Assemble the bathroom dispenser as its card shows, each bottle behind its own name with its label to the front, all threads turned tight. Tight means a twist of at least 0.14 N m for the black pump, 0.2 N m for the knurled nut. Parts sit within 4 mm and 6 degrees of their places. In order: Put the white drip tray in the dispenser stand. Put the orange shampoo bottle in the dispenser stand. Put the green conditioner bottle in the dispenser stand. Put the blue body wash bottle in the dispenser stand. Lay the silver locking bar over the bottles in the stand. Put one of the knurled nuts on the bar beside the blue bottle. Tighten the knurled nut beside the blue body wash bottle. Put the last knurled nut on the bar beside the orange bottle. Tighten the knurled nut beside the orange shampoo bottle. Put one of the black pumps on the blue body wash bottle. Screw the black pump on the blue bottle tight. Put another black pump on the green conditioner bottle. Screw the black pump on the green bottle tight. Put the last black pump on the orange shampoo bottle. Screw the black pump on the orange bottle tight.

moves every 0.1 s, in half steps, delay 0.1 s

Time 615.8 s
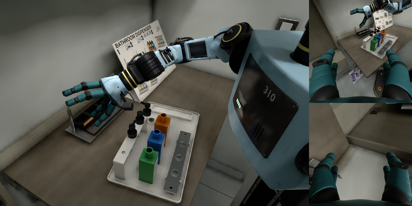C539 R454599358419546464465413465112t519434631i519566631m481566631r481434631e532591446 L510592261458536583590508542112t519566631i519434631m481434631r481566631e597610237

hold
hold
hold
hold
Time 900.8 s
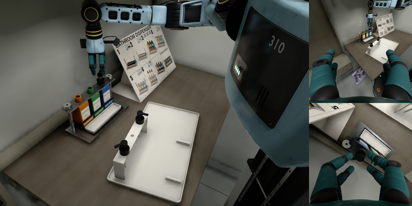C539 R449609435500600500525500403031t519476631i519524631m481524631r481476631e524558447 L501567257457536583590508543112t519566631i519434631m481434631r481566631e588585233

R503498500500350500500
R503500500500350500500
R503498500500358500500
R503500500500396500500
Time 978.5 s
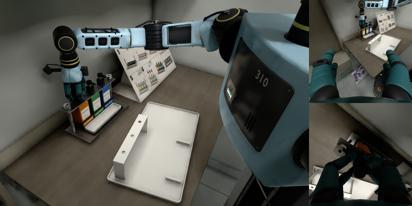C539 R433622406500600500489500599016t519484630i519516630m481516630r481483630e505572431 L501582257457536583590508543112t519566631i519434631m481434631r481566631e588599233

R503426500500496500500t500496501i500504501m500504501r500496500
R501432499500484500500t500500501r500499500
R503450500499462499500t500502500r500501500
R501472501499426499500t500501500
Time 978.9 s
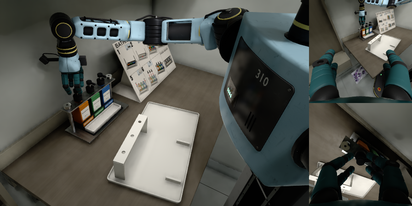C539 R433611405499600500484500599027t519478631i519521631m481520631r481477631e505568432 L501582257457536583590508543112t519566631i519434631m481434631r481566631e588599233

R501486501499392499500m500501500
R501494501500370500500
R501496501500360500500
R503498500500356500500e497486503
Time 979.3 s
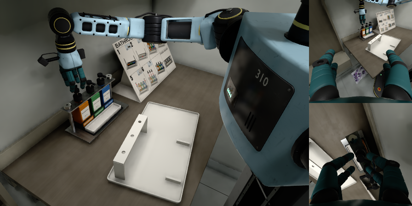C539 R433609406500600500432500573027t519479631i519522631m481521631r481478631e504566433 L501582257457536583590508543112t519566631i519434631m481434631r481566631e588599233

R503500500500354500500
R503500500500354500500
R501498501500354500500
R503498500500354500500
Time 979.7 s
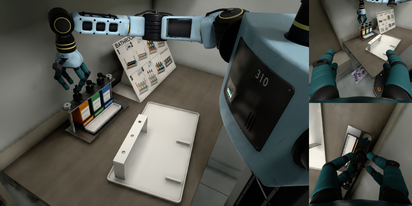C539 R433609406500600500400500499027t519479631i519522631m481521631r481478631e504564433 L501582257457536583590508543112t519566631i519434631m481434631r481566631e588599233

R501498501500356500500
R503498500500356500500
R501500501501354499500e497488500
R503500500501354499500
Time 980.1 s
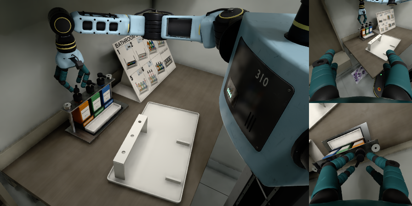C539 R433609406500600500432500427027t519479631i519522631m481521631r481478631e504563434 L501582257457536583590508543112t519566631i519434631m481434631r481566631e588599233

R503498500500354500500
R503498500499354499500
R501498501499354499500
R501500501500354500500
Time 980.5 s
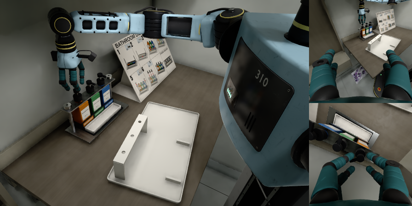C539 R433609406500600500508500400027t519479631i519522631m481521631r481478631e504562434 L501582257457536583590508543112t519566631i519434631m481434631r481566631e588599233

R503500500500354500500
R503498500500354500500e499488501
R503498500500356500500
R501498501500356500500
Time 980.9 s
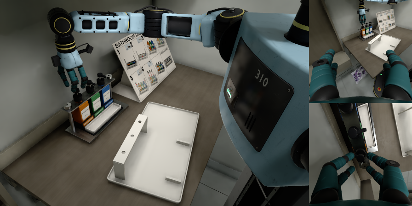C539 R433609405500600500579500439027t519479631i519522631m481521631r481478631e504561434 L501582257457536583590508543112t519566631i519434631m481434631r481566631e588599233

R503500500500362500500
R503498500500400500500
R503498500500444500500
hold
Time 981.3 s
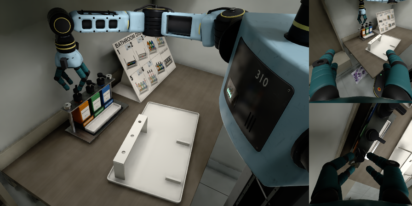C539 R433609406500600500600500503027t519479631i519522631m481521631r481478631e504560434 L501582257457536583590508543112t519566631i519434631m481434631r481566631e588599233

hold
hold
hold
R501516501499480501500
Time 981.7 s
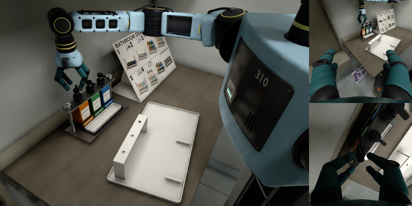C539 R433609406500600500600500509027t519479631i519522631m481521631r481478631e504560434 L501582257457536583590508543112t519566631i519434631m481434631r481566631e588599233

R500536500499462501500
R501554501500462500500
R503564500i500499500
R503558500t500504499i500494498m500495499r500505499
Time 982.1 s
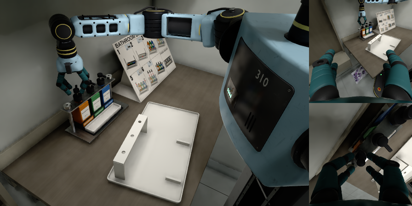C539 R433615406500600500597500525027t519479631i519522631m481521631r481478631e504561434 L501582257457536583590508543112t519566631i519434631m481434631r481566631e588599233

R503546500t500505500i500495500m500496500r500504500
R503528500i500496500
Rt500504501i500497501m500497501r500503501
Rt500505500i500496500m500496500r500503500
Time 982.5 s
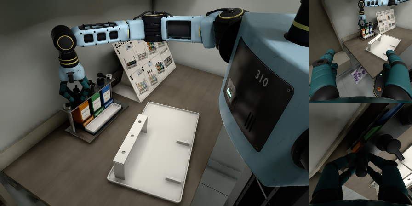C539 R433622405501600500596499527017t519483631i519517631m481518631r481482631e504564433 L501582257457536583590508543112t519566631i519434631m481434631r481566631e588599233

Rt500505500i500496500m500496500r500504500
Rt500506500i500495500m500495500r500505500
Rt500501500i500500501
Ri500501500m500501500r500504500
Rt500505498i500494498m500495498r500503499
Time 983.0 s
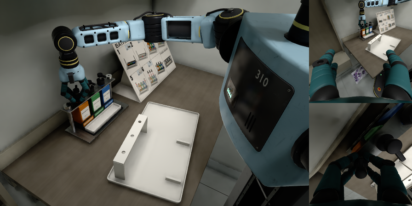C539 R433622405500600500596500527011t519487632i519515632m481514632r481486631e504565433 L501582257457536583590508543112t519566631i519434631m481434631r481566631e588599233

Rt500510496i500487495m500488495r500509496
R501498501499508501500t500511495i500483493m500484493r500512494
R501500501499546501500t500510496i500485494r500512495
R501500501501590501500m500487495r500512495e499496499
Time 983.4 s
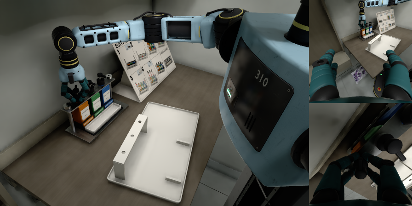C539 R433623405500600500597500524004t519491630i519511631m481512630r481488630e504565434 L501582257457536583590508543112t519566631i519434631m481434631r481566631e588599233

R503500500501624501500i500487494m500486494r500513494
R503500500500640500500t499509496i500486493m500485493r500515493
R503500500500646500500t499510495i500484492m500483492r500517492
R501500501500648500500i500483492m500482492r500518492
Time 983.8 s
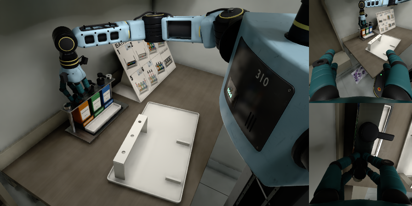C539 R433623405500600500591500459002t520492630i519510630m481512630r481488630e504565434 L501582257457536583590508543112t519566631i519434631m481434631r481566631e588599233

R501500501500648500500
R501500501500646500500
R503500500500646500500
R503500500500642500500e500504497
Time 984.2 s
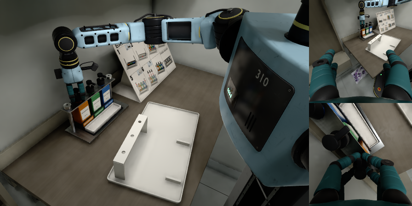C539 R433623405500600500531500405001t520493629i519510630m481512630r481488630e505566433 L501582257457536583590508543112t519566631i519434631m481434631r481566631e588599233

R503500500501612501500
R501500501500578500500
R501500501500552500500
R501498501500542500500t499506498i500489495m500488495r500511495
